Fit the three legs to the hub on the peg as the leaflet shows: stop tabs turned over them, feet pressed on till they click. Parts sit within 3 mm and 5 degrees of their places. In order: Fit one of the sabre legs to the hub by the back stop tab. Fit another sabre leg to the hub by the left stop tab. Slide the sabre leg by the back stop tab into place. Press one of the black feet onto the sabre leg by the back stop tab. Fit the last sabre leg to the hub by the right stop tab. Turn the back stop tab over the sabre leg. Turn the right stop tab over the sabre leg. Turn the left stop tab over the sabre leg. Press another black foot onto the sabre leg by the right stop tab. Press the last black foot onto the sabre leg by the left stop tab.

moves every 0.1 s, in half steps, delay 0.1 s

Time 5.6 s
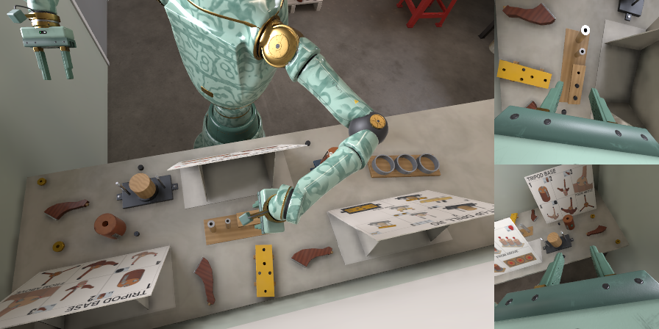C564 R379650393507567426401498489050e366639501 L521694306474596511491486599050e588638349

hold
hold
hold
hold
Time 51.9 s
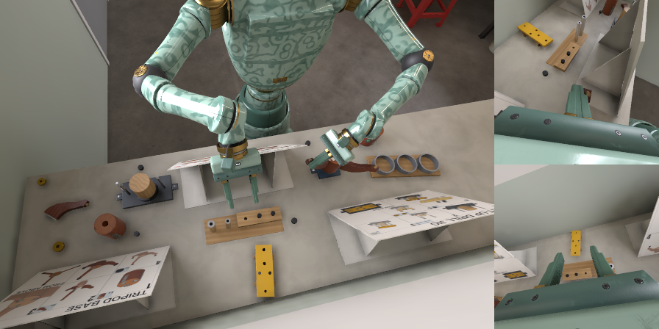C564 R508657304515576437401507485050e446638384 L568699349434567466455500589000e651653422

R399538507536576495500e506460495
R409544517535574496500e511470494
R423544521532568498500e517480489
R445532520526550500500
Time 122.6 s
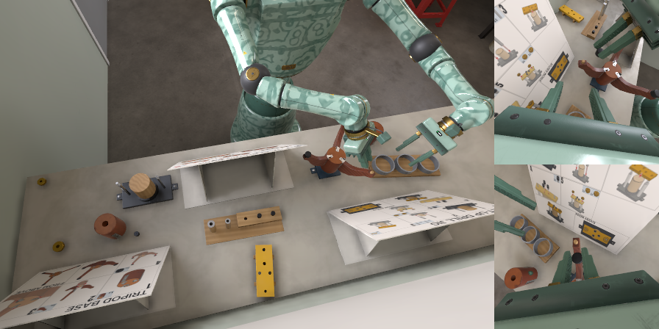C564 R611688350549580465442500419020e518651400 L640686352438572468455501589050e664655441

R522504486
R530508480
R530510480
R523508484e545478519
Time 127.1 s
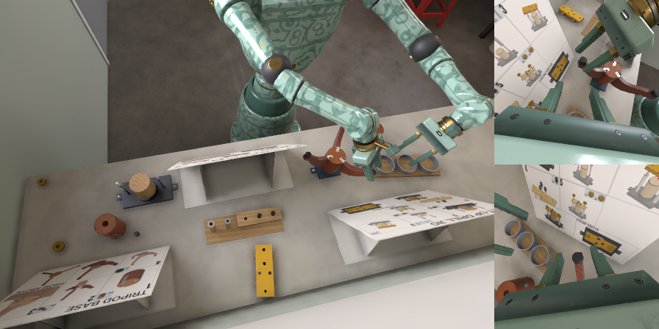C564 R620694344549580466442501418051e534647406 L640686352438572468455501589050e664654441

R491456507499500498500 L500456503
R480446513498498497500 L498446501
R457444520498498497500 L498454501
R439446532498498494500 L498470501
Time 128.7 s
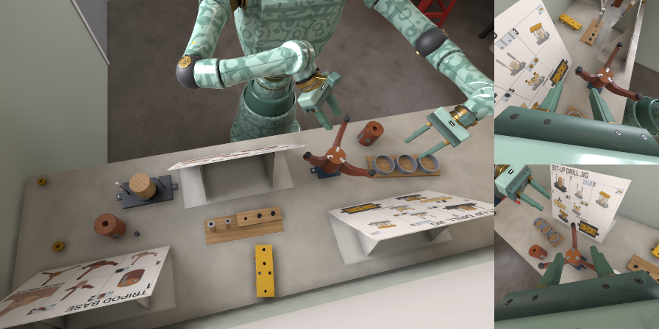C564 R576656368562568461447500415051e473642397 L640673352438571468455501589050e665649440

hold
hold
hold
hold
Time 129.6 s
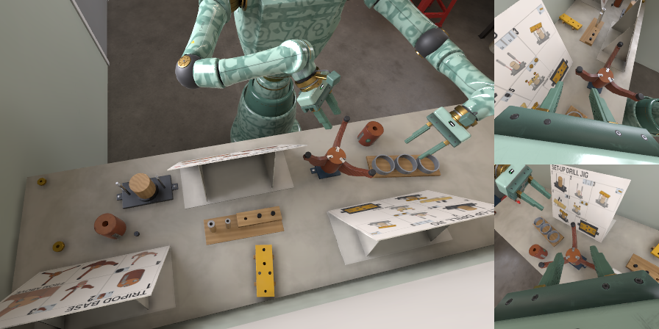C564 R575656368562568461447500415051e473642397 L640673352438571468455501589050e665649440

done
